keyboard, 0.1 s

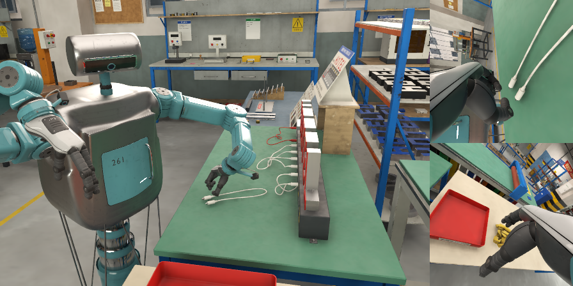R -288 304 615, 0 100 0, 81 0 -58, 96, tips 15 -12 123, 21 106 124, 4 106 125. L -36 626 1146, -48 86 -18, 36 0 -93, 11, tips 18 -28 106, 18 -66 107, 6 -43 74. Base. Camera 675, -1 35 94, 100 3 0

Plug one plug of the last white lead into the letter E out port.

L> f9
